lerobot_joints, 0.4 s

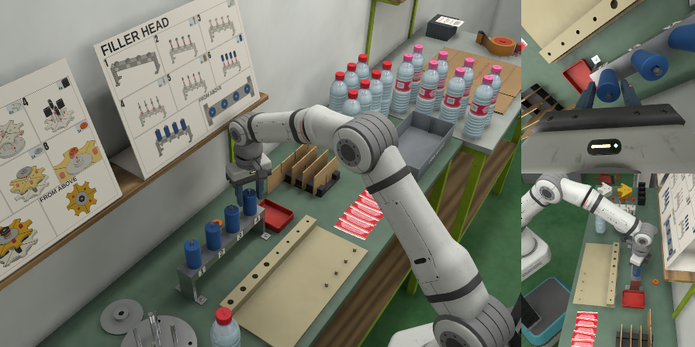R joints 64 42 76 0 62 -166, 341 -575 150, -1 0 -100, 98 21 -1, 47. Torso joints 523. Base. Camera 589 449 1084, -21 -75 -63, -96 27 -1
{"j1.pos": 63.9, "j2.pos": 42.1, "j3.pos": 75.9, "j4.pos": -0.4, "j5.pos": 62.1, "j6.pos": -166.0, "grip.pos": 42, "t1.pos": 522.6, "forward.pos": 0.0, "left.pos": 0.0, "turn_left.pos": 0.0}

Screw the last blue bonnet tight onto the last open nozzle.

{"j1.pos": 63.9, "j2.pos": 42.1, "j3.pos": 75.9, "j4.pos": -0.4, "j5.pos": 62.1, "j6.pos": -165.7, "grip.pos": 0, "t1.pos": 522.6, "forward.pos": 0.1, "left.pos": 0.0, "turn_left.pos": 0.0}
